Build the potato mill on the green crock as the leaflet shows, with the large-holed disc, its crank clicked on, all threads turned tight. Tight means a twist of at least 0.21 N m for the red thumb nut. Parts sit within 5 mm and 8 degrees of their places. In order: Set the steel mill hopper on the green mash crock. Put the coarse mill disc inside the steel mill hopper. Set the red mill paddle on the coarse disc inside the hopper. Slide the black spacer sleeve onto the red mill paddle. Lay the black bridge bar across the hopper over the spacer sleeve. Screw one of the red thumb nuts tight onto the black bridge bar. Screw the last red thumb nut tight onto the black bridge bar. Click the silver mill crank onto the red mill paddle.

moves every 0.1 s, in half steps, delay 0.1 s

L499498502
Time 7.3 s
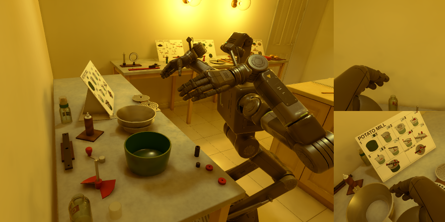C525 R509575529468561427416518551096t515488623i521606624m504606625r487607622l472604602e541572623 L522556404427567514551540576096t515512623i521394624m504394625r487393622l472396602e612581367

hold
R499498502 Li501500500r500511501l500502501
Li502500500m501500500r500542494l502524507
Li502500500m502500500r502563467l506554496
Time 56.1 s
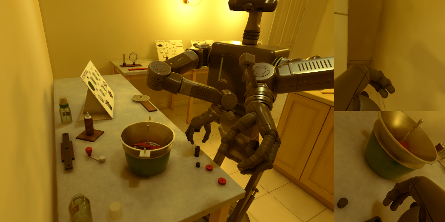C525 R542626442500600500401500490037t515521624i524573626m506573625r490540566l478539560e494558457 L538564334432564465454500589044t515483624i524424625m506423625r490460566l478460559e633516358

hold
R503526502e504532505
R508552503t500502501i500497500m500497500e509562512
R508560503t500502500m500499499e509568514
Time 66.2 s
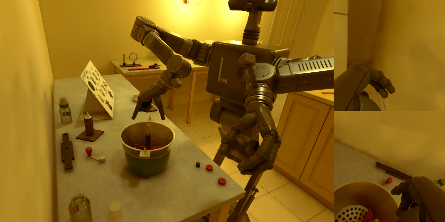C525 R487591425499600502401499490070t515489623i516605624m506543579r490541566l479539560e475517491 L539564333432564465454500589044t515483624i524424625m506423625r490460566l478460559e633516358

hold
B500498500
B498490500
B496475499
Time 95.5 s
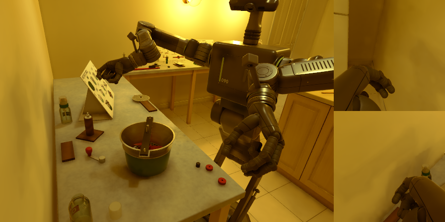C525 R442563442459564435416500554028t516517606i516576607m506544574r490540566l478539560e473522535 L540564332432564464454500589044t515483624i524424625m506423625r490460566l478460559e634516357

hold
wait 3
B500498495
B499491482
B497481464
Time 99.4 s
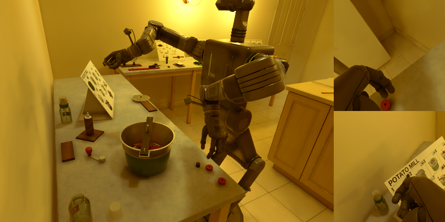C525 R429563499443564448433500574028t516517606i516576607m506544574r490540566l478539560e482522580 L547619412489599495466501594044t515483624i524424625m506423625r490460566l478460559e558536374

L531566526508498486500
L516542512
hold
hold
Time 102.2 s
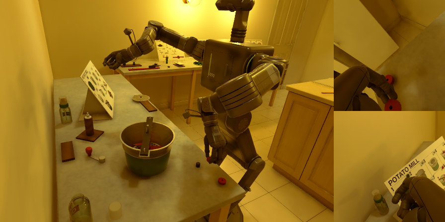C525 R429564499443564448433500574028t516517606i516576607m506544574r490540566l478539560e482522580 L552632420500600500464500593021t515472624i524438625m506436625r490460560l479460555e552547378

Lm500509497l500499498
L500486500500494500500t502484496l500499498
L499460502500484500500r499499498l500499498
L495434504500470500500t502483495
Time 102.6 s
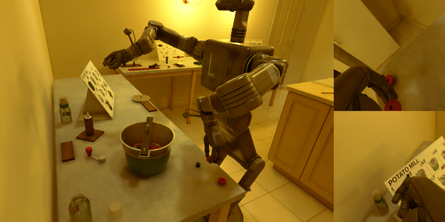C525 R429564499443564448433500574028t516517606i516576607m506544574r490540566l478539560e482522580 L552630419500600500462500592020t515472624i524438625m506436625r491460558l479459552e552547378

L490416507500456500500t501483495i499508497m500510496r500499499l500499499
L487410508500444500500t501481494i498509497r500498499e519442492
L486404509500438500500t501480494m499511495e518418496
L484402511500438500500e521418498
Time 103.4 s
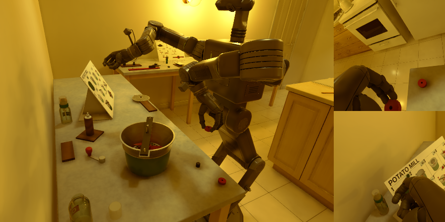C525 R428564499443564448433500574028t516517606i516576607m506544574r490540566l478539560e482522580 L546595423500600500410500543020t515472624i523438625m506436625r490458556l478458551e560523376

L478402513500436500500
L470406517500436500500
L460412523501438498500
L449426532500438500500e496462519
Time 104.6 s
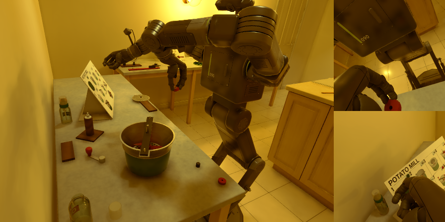C525 R428564499443564448433500574028t516517606i516576607m506544574r490540566l478539560e482522580 L511565444500600501433501426020t515472624i523438625m506436625r490458556l478458551e556508386

L421530546499436502500
L429544542499438502500
L437562538500438503500
L450572530500440503500
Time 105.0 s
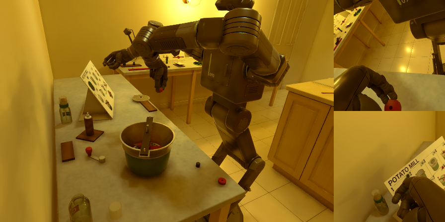C525 R428564499443564448433500574028t516517606i516576607m506544574r490540566l478539560e482522580 L495571453500600500470500405020t515472624i523438625m506436625r490458556l478458551e549509391

L462578524500442503500t501480494
L474576518500454503500
L486576512500468503500
L496558505500484503500
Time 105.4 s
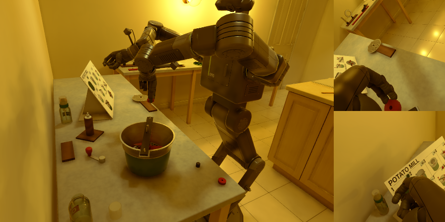C525 R429564499443564448433500574028t516517606i516576607m506544574r490540566l478539560e482522580 L487586458500600500506500400020t515472624i523438625m506436625r490458556l478458551e546512393

L503530500
hold
L504498498500500500500
hold
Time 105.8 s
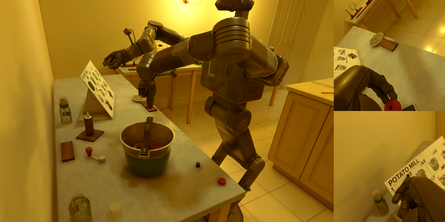C525 R428564499443564448433500574028t516517606i516576607m506544574r490540566l478539560e482522580 L486592458499600500510500401020t515472624i523438625m506436625r490458556l478458551e545515393

hold
L505516496
L506532495
L508542496
L505538496
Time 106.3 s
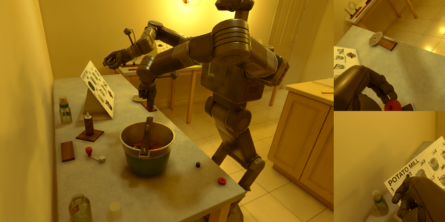C525 R428564499443564448433500574028t516517606i516576607m506544574r490540566l478539560e482522580 L487595458500600500510500401020t515472624i523438625m506436625r490458556l478458551e544516392

L504524498
L504508498
hold
hold
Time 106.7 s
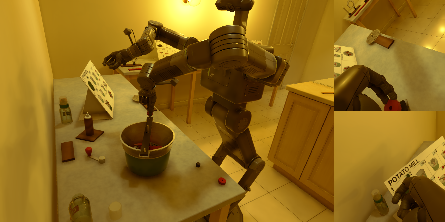C525 R428564499443564448433500574028t516517606i516576607m506544574r490540566l478539560e482522580 L487600457500600500510500401020t515472624i523438625m506436625r490458556l478458551e543519392

Lt500480494i499508498
hold
hold
L501500498
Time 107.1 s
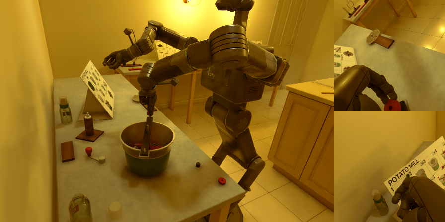C525 R428564499443564448433500574028t516517606i516576607m506544574r490540566l478539560e482522580 L487600457499600500510500401020t514472624i523438625m506436625r490458556l478458551e543519392

L501504498
L503506500
L503506500
L503506500
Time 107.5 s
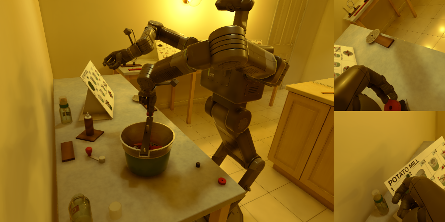C525 R428564499443564448433500574028t516517606i516576607m506544574r490540566l478539560e482522580 L487601457499600500510500401020t514472624i523439625m506436625r490458556l478458551e543520392

L503506500
L503504500
hold
hold
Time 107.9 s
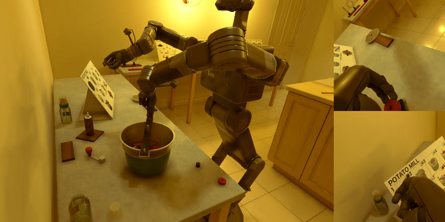C525 R428564499443564448433500574028t516517606i516576607m506544574r490540566l478539560e482522580 L487603457499600500510500401020t514472624i523439625m506436625r490458556l478458551e543520392

hold
hold
hold
L504496498
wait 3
L503502500t502480494m500512495
L503504500500508500500
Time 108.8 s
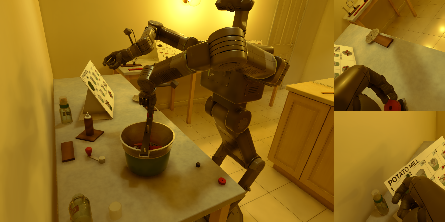C525 R428564499443564448433500574028t516517606i516576607m506544574r490540566l478539560e482522580 L487602457499600500510500401020t514472624i523439625m506436625r490458556l478458551e543520392

L504504498499548502500
L502500497499592502500
L502500494500620500500
L499500494500628500500
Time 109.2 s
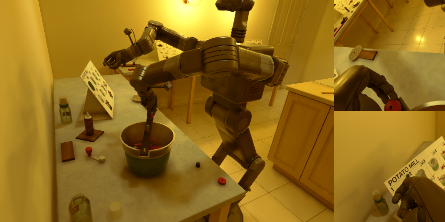C525 R429564499443564448433500574028t516517606i516576607m506544574r490540566l478539560e482522580 L487603457499600500471499404020t515472624i523438625m506436625r490458556l478458551e539526394

L499500494500628500500
L500500497500630500500e445550597
Re500500500 L500500497498630499500e458566586
L498500496497630500500e471558576
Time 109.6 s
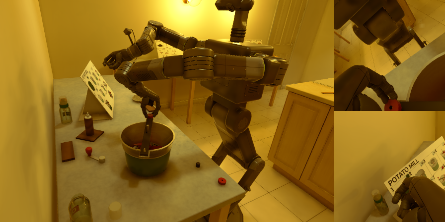C525 R428563499443564448433500574028t516517606i516576607m506544574r490540566l478539560e482522580 L487603456499600502408500460020t516472624i523438625m506436625r490458556l478458551e528535410

L500500497497628500500
Re502498501 L498498499498628503500e486498552
L497498500499630502500
Re500500500 L497500500499628502500e498484513
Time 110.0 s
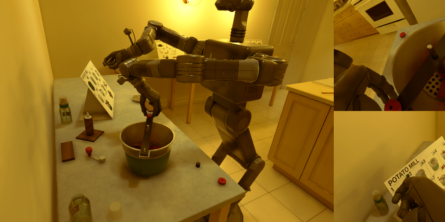C525 R428564499443564448433500574028t516517606i516576607m506544574r490540566l478539560e482522580 L486603456500600501410499544020t515472624i523438625m506436625r490458556l478458551e523542423

Re500500500 L499500502500628500500e502490494
L500500503500628500500e506496475
L500500503500628500500e511502458
L502498504499628502500e516506445
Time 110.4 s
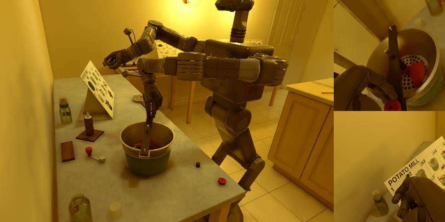C525 R428564499443564448433500574028t516517606i516576607m506544574r490540566l478539560e482522580 L485603457501600501476500597020t515472624i523438625m506436625r490458556l478458551e524539421

L502498504500628503500
L502500504502628501500
L504500505500626500500e539470424
L505498504500628500500
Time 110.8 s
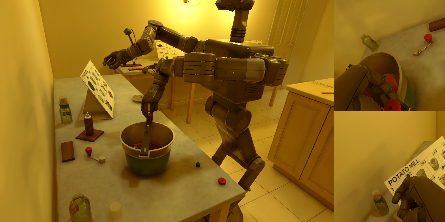C525 R429564498443564448433500574028t516517606i516576607m506544574r490540566l478539560e482522580 L485603457501600500558500581020t515472624i523438625m506436625r490458556l478458551e528537409

L508498503500628500500
L509500502500626500500
L509500502500624500500
L507500500500614500500
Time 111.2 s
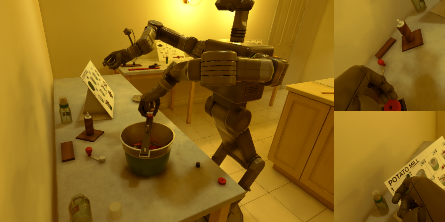C525 R428564499443564448433500574028t516517606i516576607m506544574r490540566l478539560e482522580 L486603458500600499600500508020t515472624i523438625m506436625r490458556l478458551e539533392

L506498499502580501500
L503498500502540501500
hold
L501498498
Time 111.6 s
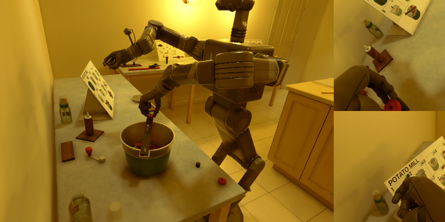C525 R429564499443564448433500574028t516517606i516576607m506544574r490540566l478539560e482522580 L487603458499600499593500463020t515472624i523438625m506436625r490458556l478458551e547532384

hold
Lt500487496i499505498m500508497
Lt500497499i500501499m500502499
L501498498500488500500t500501500i500499500m500499500e496512502
L501500496501448498500t500501500i500499500m500498500
L500500493503406500500t500501500i500498500m500498500
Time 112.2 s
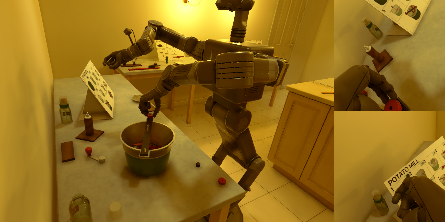C525 R428564499443564448433500574028t516517606i516576607m506544574r490540566l478539560e482522580 L486603458500600499594500465023t515474624i524438625m506435625r490458556l478458551e547532383

L501498496502382501500t500502500i500497500m500498500
L500498497499374502500t500506500i499491500m500494500r500501502l500501501
L501498498500374500500t500506500i500490500r500503503l501503503
R503498500 L503498500500374500500t500505500i500494500r500502506l500502505
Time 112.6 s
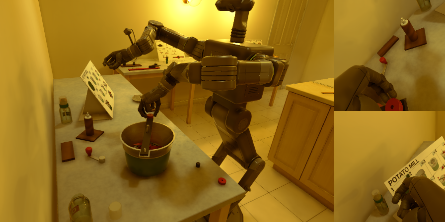C525 R428563499443564448433500574028t516517606i516576607m506544574r490540566l478539560e482522580 L486604457500600501594500534030t515477624i523433625m506432625r490458556l478459551e538536393

L503498500498374499500t500501500m500498500r500501504l500501503e446502599
L503498500498374499500t500499500r500500503l500500502
L504496498498374499500r500500502l501500502
L506500499500376500500r500500502e475526564
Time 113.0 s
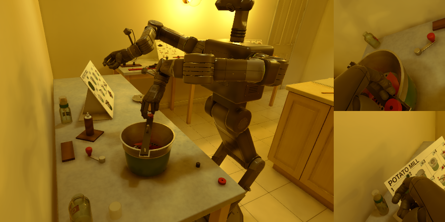C525 R428563499443564448433500574028t516517606i516576607m506544574r490540566l478539560e482522580 L486603457500600500536500593039t515481624i523426625m506427625r490460562l478461556e527538411

Re500506503 L504500498500374500500r500500502e481504563
Re500502503 L502498497500374500500r500500502l500500502e486488552
Re500498503 L504494498500374500500r500500502e490492537
L504498498500376500500l500500502
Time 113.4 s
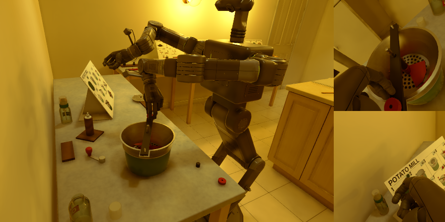C525 R428563499443564448433500574028t516517606i516576607m506544574r490540566l478539560e482522580 L486604457500600500453500589038t515480624i523426625m506427625r490460564l479461558e523540422

L504500498500376500500r500500501
L504498498500376500500
L504498498500374500500e511520458
L504498498500374500500
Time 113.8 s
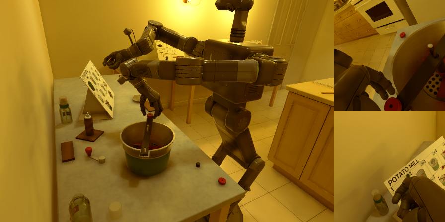C525 R428564499443564448433500574028t516517606i516576607m506544574r490540566l478539560e482522580 L486604457500600500403500525038t515480624i523426625m506427625r490460566l478461560e523544422

L504498498502374501500
L504498498502374501500
L504498498502374501500
L504498501500374500500t500497500i500504500m500503500
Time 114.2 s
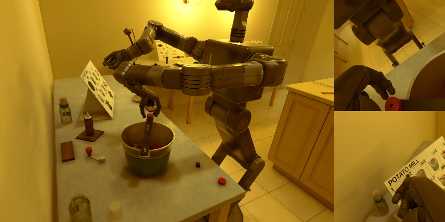C525 R428564499443564448433500574028t516517606i516576607m506544574r490540566l478539560e482522580 L486604457500600500418500443038t515480624i523426625m506427625r490460566l478461560e529547407

L504498501499372502500t500495500i500505500m500504500
L504496501500386503500i500505500m500504500
L504496501503428502500t500496500i500505500m500504500
L504498501503470502500t500497500i500505500m500504500
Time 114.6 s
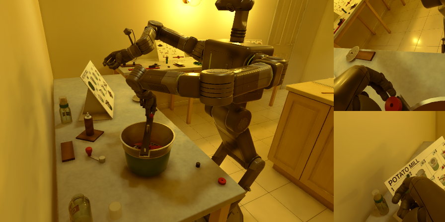C525 R428564499443564448433500574028t516517606i516576607m506544574r490540566l478539560e482522580 L486604457501600499487499401030t515476624i523431625m506430625r490460566l479461560e541545389

Lt500496500i500506500m500504500
L501500498499510502500t500496500i500501500m500505500
L501498498499552502500t500497499i500503499m500501499
L502500497499596502500t501489497i499507498m500504498r500499498l500500498
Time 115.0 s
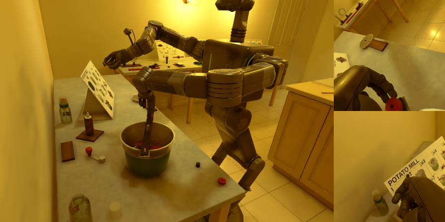C525 R428564499443564448433500574028t516517606i516576607m506544574r490540566l478539560e482522581 L486603457500600500499500400024t515473625i524434626m506434625r490460566l479461560e543544386

L504500498500622500500t501483495i498512497m500508497r500500497l501500497
L503498500500626500500t500488497i499509498m500507498r500500497
L503498500500626500500t500486496i499510497m500507497r500500497l501499497
L502498497499626502500t500484495i498511496m500508497r500500497
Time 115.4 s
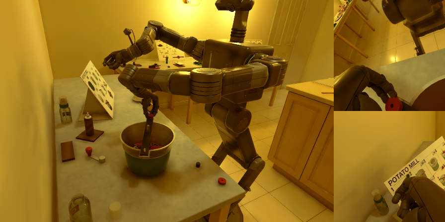C525 R428564499443564448433500574028t516517606i516576607m506544574r490540566l478539560e482522580 L486604457500600500434500425022t516471624i524435626m506435625r490460563l479461557e532547401

L502498497497626500500t500482494i498512496r500500497l500500498
L502498497497626500500m500508497r500500497l500500498
L501498498497626500500i498511497l500500498
L501498498499628502500r500499497l500499498e488464543
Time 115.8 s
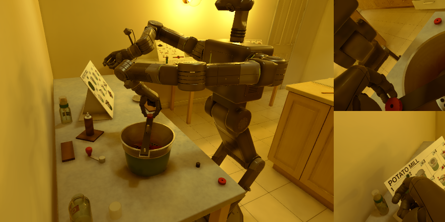C525 R428564499443564448433500574028t516517606i516576607m506544574r490540566l478539560e482522580 L486604457500600500400500500021t515471624i524436625m506435625r490460560l479460554e524546419

L504498498500624500500
L504498498500624500500e499478502
L503498500500626500500t502481494r499499499l500499499e506494479
Re500498503 L501498498500626500500e509504464
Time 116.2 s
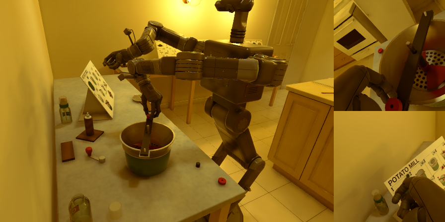C525 R428563499443564448433500574028t516517606i516576607m506544574r490540566l478539560e482522580 L486604457500600500435500576021t515472624i524436625m506435625r491459557l479459552e523539424

L503498500500626500500e514502451
Re500504503 L503498500500626500500r500498499e520504440
L502498501500626500500
L502498501500626500500
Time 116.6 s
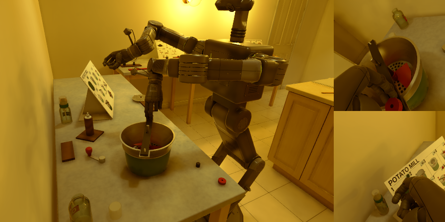C525 R428564499443564448433500574028t516517606i516576607m506544574r490540566l478539560e482522580 L486604457500600500514500599021t515472624i524436625m506435625r490458556l478458551e526540415

L502498501499626502500
L503498500500626500500
L503498500500626500500
L504498501500624500500
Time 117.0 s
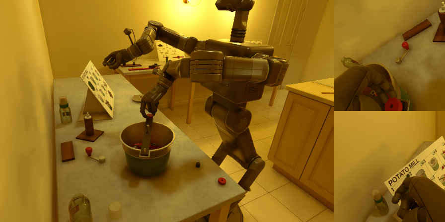C525 R429564499443564448433500574028t516517606i516576607m506544574r490540566l478539560e482522580 L486604457500600500584500555021t515472624i524436625m506435625r490457556l478458551e534534399

L504498501502618501500
L504498501503610500500
L503496500502576501500
hold
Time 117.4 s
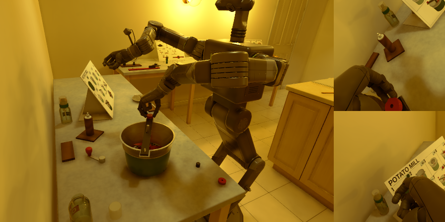C525 R428564499443564448433500574028t516517606i516576607m506544574r490540566l478539560e482523581 L486604457500600499597500477021t516471624i524436626m506435625r490457556l478458551e546532385

L502498501502508501500
hold
hold
Lt500489497i499506498m500505498
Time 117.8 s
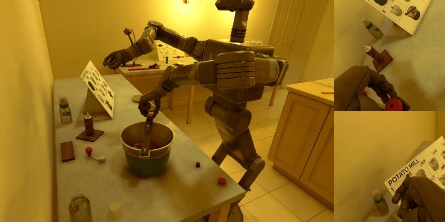C525 R428564499443564448433500574028t516517606i516576607m506544574r490540566l478539560e482523581 L486604457499600500593501462021t516472624i524436626m506435625r490457556l478458551e548531383

L503498500500492500500t500498500i500501500m500501500
L501498498500458497500t500501500i500499500m500499500e483518512
L502498497500416497500t500501500i500498500m500498500
L501498498500388500500t500502500i500498500m500498500
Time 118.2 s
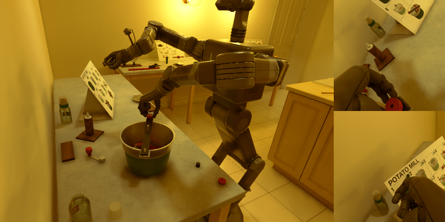C525 R428564499443564448433500574028t516517606i516576607m506544574r490540566l478539560e482523581 L486604457500600500596500471024t515473624i524435626m506434625r490457556l478458551e547532384

L501498498499376502500t501502500i500498500m500497500
L498498499499374502500t501506500i500493500m500494500r500502502l500501501
L501498498497372500500t500506500r500501504l501503503
L503498500498374499500t500503500r500502507l501502505e444510595
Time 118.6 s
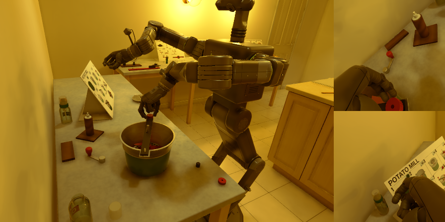C525 R428564499443564448433500574028t516517606i516576607m506544574r490540566l478539560e482522580 L486604457500600501588499548031t516477624i524431626m506430625r490457556l478459551e536537396

L504498498498372499500
L502496497500372500500r500500504
L504500498498374499500r500500502l500500502e472526571
L504500498498374499500r500500502e477500565
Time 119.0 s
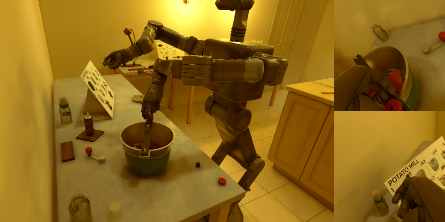C525 R428564499443564448433500574028t516517606i516576607m506544574r490540566l478539560e482522580 L486604457500600501522499598038t515480624i524426626m506427625r490459563l479461556e526541413

Re502502501 L504498498498376499500l500500502e484486555
L504496498500374500500t499500500r500500502l500500502e489492539
Re502496501 L504496498502374501500r500501501e493504522
L504498498500374500500
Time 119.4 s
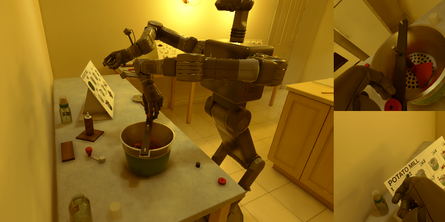C525 R428564499443564448433500574028t516517606i516576607m506544574r490540566l478539560e482522580 L486604457500600500441500581038t515480624i524426626m506427625r490459565l478461559e523540423

L504498498500376500500
L504498498500376500500
L504498498500376500500
L504498498500374500500
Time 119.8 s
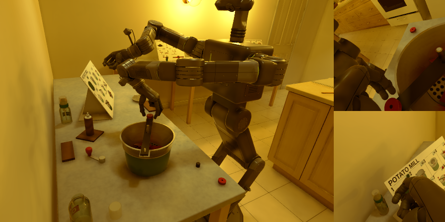C525 R428564499443564448433500574028t516517606i516576607m506544574r490540566l478539560e482522580 L486604457500600500400500510038t515480624i524426626m506427625r490460566l478461559e524544421

L504498498500372500500
L504498498500374503500
L506498499500374503500t500499500i500503499m500501500
L504498501502376501500t500496500i500507499m500504500e568486399
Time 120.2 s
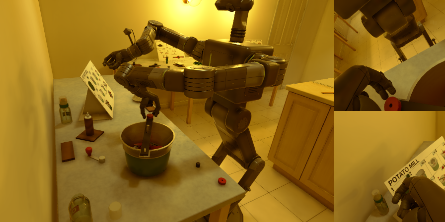C525 R428564499443564448433500574028t516517606i516576607m506544574r490540566l478539560e482522580 L486604457500600499421500439038t515480624i524426626m506427625r490460566l478461559e531547404

L504498501502378501500i500506500
L504496501502412501500t500496500m500504500
L504496501t500496500i499499500m500504500
Lm500504500
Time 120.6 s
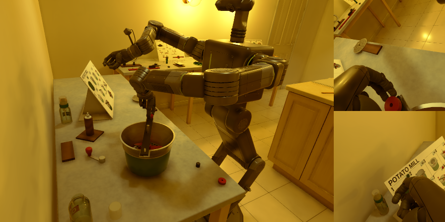C525 R429563499443564448433500574028t516517606i516576607m506544574r490540566l478539560e483522580 L486604457501600500496500400030t515476624i524432626m506431625r490460566l478461559e543543387

Lt500496500m500504500
L501500498500538500500t500496500m500499500
L504500498499584502500t500499500m501500500
L504500498500616500500t500495499i500503500m500504499r500500499l501500499
